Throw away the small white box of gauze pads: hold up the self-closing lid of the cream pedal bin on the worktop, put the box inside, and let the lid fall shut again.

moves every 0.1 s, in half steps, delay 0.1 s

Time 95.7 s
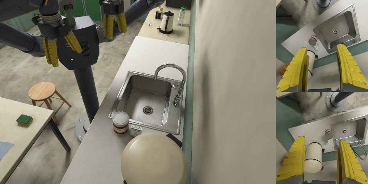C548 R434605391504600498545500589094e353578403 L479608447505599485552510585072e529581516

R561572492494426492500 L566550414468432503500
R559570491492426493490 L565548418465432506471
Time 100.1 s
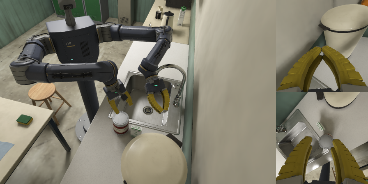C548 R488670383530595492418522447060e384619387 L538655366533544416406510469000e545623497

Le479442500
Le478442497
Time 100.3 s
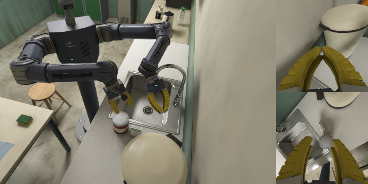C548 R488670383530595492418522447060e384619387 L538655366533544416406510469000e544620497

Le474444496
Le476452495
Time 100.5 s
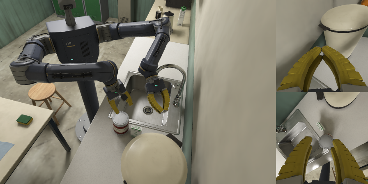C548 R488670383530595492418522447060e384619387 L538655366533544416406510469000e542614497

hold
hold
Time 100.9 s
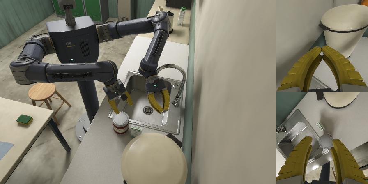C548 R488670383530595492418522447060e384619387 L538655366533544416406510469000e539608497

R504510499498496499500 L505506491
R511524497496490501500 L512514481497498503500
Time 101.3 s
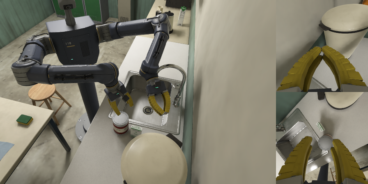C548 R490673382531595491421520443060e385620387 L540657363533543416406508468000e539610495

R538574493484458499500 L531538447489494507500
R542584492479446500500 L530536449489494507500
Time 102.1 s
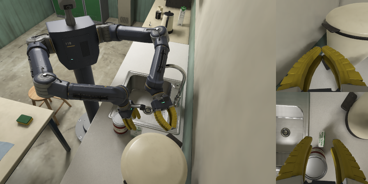C548 R505706380537592490473501404060e397641389 L547666350533539414407500464000e538623484

R502516501
hold
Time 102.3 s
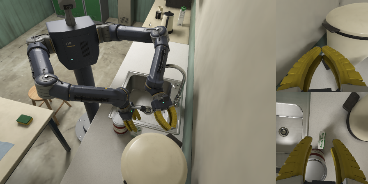C548 R506709380538592490474500403060e398644389 L547666350533539414407500464000e538623484

hold
hold
R503514499499500502500 L503502490
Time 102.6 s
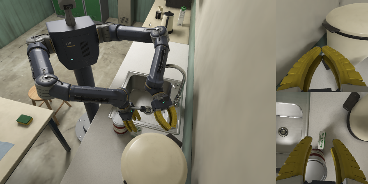C548 R506709380538592490474500403060e398644389 L547666350533539414407500464000e538623484

R507532498501500504500 L507506477
R511552497503500509500 L509508463
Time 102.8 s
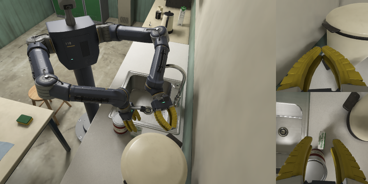C548 R506711380537592490474499403060e400646390 L547666348533539414407500464000e537624482

R511562497503498511500 L510508453
R509556499502498507500 L508506452
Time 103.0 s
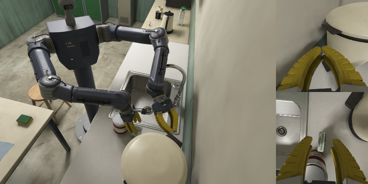C548 R508717379533594491474500403060e404649392 L549667344533539414407500464000e535626477

R507538498 L508502454
R503520499 L507498464e471504464
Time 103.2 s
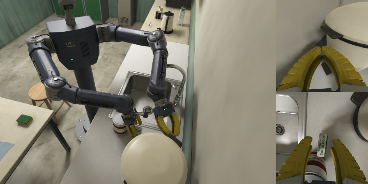C548 R508721379531595492475500403060e405651393 L549668340533539414407500464000e533627475

L506498475
L502496486
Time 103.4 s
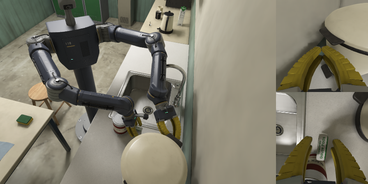C548 R509724379532595492475500403060e406653393 L550668335533539414407500464000e529627470

hold
hold
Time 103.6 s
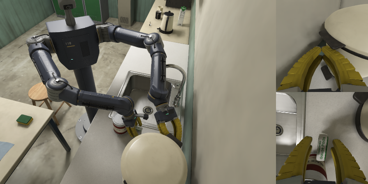C548 R509724379532595492475500403060e406653393 L550668334533539414407500464000e528627469

R500500500500500500460
R500500500500500500460
R500500500500500500460
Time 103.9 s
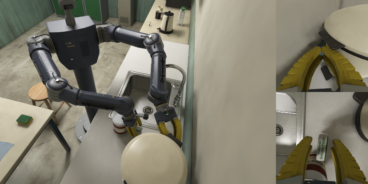C548 R509724379532594492475500403060e406653393 L550668334533539414407500464000e528627469

hold
R500500500500500500460
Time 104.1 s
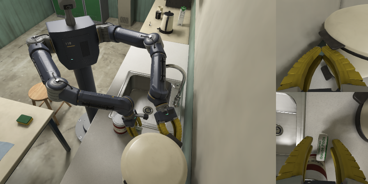C548 R509724379532594492475500403052e406653393 L550668334533539414407500464000e528627469

R500500500500500500460
R500500500500500500466
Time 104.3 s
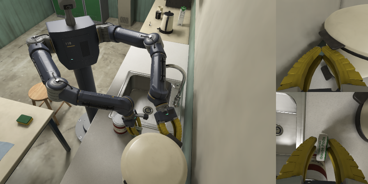C548 R509724379532594492475500403027e406653393 L550668334533539414407500464000e528627469

hold
hold
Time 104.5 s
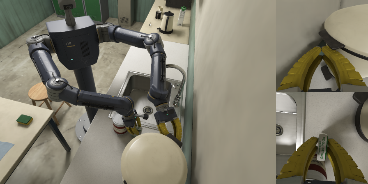C548 R509724379532594492475500403023e406653393 L550668334533539414407500464000e529627469

hold
hold
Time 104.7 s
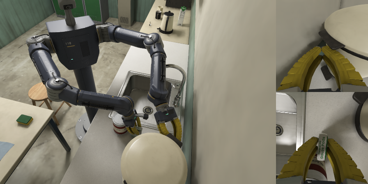C548 R509724379532594492475500403022e405653393 L550668334533539414407500464000e529627469

hold
R500488500500498500500 L500488500
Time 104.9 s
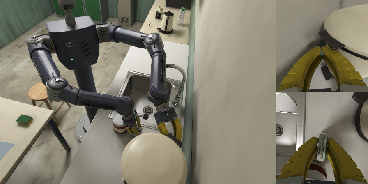C548 R509724379532594492475500403021e405653393 L550668334533539414407500464000e529627469

R501470498500496500500 L501472498499500497500
R499444496497494495500 L501454498498500493500
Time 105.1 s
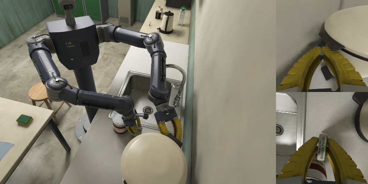C548 R509721379532594492477500403021e405651393 L551665334534538414407500464000e528626470

R500422492495492488500 L499442497499502489500
R497400482493490477500 L496422492499506483500e483456501
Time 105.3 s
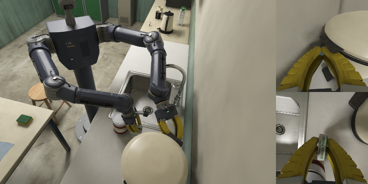C548 R509713378536593491479499402021e402647391 L551659334535536413407504464000e528623470

R494382473489492467500 L494408486496508478500e476452495
R490376464488496457500 L484402476496508472500e468456488
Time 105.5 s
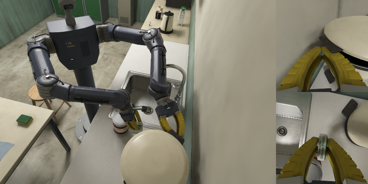C548 R508700375547588488482497402021e395642387 L550649332535532412406511467000e525618470

R488376457488498450500 L475404467497508470500e459462477
R486378452487502446500 L467408458495506467500e451468468
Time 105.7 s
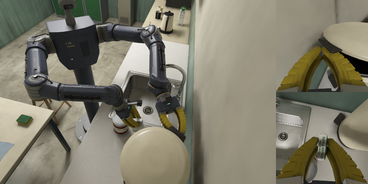C548 R507690372558580486482495402020e390640385 L549641330535528411407519469000e523616469

R484378451487504441500 L460408452494506465500e451482462
R484380451487506441500 L455414450497506463500e448494459
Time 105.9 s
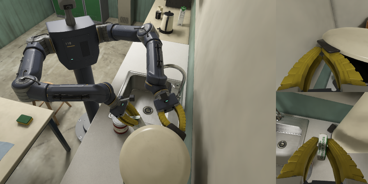C548 R506677367572566481480494402020e379640381 L545631326536522409409530471000e518612466

R484380445489510440500 L451418447497504463500e441496455
R487382440490514443500 L448420444495504463500
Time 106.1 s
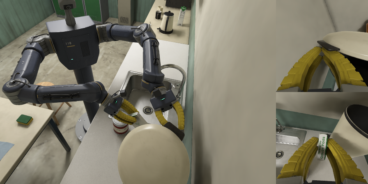C548 R504663362584549476476494403020e370642378 L541621321537516409413541472000e513611462

R491384434491516447500 L447424442497504463500
R498392424489516453500 L449438447497502468500e422524442
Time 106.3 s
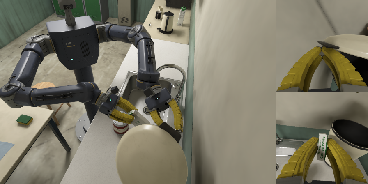C548 R502650355591530470470496405020e365646376 L536612315537509408419552472000e506610457

R506404412490518457500 L454450452498502474500e425538443
R522434400492520470500 L469468465496500484500e437540453
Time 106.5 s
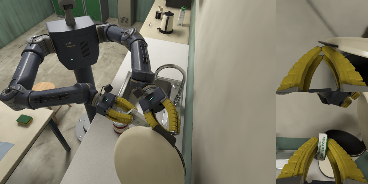C548 R502639347592514465464498407020e364651376 L530605310538504407425560472000e497612451

R537468392495522484500 L478480476497500491500
R542498404498520493500 L491492487
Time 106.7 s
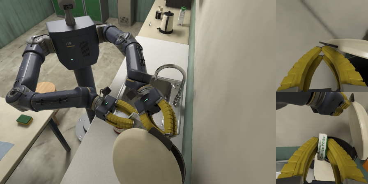C548 R506632333590504456456500410020e372654378 L527601306538501407428564472000e488617444

R541520423501516498500
R531524447500512500500
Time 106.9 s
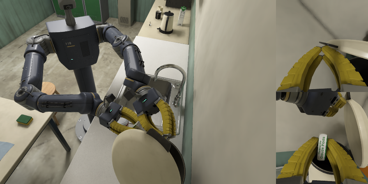C548 R509632326588503453453500412020e376654379 L526601305537501407429564472000e486618443

R521522467500508500500
R510514482500506500500
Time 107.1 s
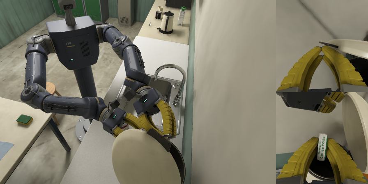C548 R513635321586503449449500414020e384654382 L527601305537501407429564472000e486619442

hold
hold
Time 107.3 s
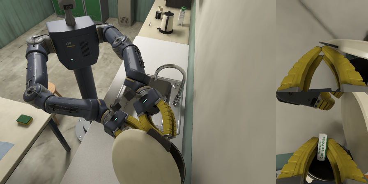C548 R513636320586503448448500414020e385655382 L527601305537501407429564472000e486619442

hold
L500500500501500498500
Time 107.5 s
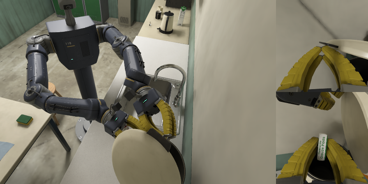C548 R513636320585503448448500415020e385655382 L527601305537501407429564472000e486619442

hold
R501506496501500503500
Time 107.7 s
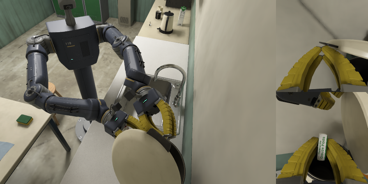C548 R513636320585503448448500415020e385655382 L527601305537501407429565472000e486619443

R504514493503502505500
R509524486507506511500
